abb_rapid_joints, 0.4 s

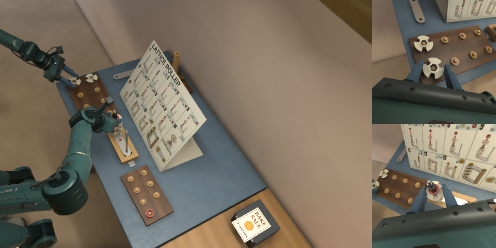R joints 111 29 -120 106 -121 39 68, 560 -38 130, 62 36 -70, 50 -87 0, 40. L joints 101 72 -123 113 -116 24 25, 509 279 38, 61 -35 -71, -50 -86 0, 51. Torso joints 318. Base. Camera 310 -730 1131, 39 45 -81, 85 -50 13
T_ROB_R: MoveAbsJ [111.4,29.4,-119.6,105.9,-121.4,38.8,68.0], vmax, fine, tool0;
T_ROB_R: g_MoveTo 39.5;
T_ROB_L: MoveAbsJ [100.8,72.2,-123.4,113.2,-115.7,24.5,25.5], vmax, fine, tool0;
T_ROB_L: g_MoveTo 50.6;
Set_torso [317.8];
Set_base [0.0,0.0,0.0];

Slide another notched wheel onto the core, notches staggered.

T_ROB_R: MoveAbsJ [116.1,40.2,-122.0,118.4,-124.0,40.3,68.9], vmax, fine, tool0;
T_ROB_L: MoveAbsJ [103.7,65.4,-118.0,116.8,-118.4,33.4,36.9], vmax, fine, tool0;
T_ROB_L: g_MoveTo 40.8;
